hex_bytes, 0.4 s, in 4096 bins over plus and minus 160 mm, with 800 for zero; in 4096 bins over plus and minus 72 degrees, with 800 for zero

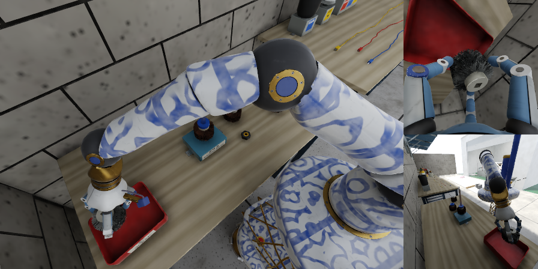R -274 528 98, -29 91 -31, -63 -43 -65, 74, tips 0 -45 146, 39 21 146, -40 22 146. Base. Camera 669, -4 83 56, 100 5 0

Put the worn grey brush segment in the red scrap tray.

80A84C8A48048017F7955800800800800800800800800800800800800
